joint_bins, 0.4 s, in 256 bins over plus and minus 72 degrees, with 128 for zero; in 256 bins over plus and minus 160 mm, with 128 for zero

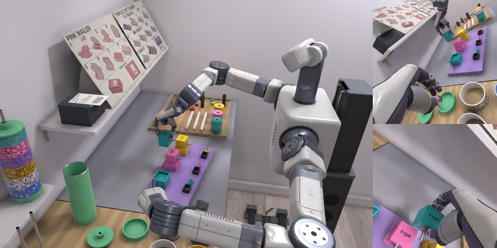R joints 98 21 -89 100 61 -90 85, 574 -16 168, 0 0 -100, 99 -12 0, 38, tips 15 20 124, 23 73 125, 6 73 125, -10 42 56, -22 41 51. L joints 37 87 -31 90 138 -68 -66, 490 424 172, 17 -29 -94, -47 82 -34, 5, tips 15 -37 124, 24 -57 125, 6 -56 126, -10 -40 66, -22 -39 60. Torso joints 579. Base. Camera 290 1060 861, 15 -85 -50, -98 -18 1

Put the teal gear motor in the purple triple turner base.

129 97 128 104 129 123 136 62 128 128 128 128 128 128 128 128 128 128 128 128 128 128 128 128 128 128 128 128 128 128 12 128 128 128 128 128 128 128 128 128 128 128 128 128 128 128 128 128 128 128
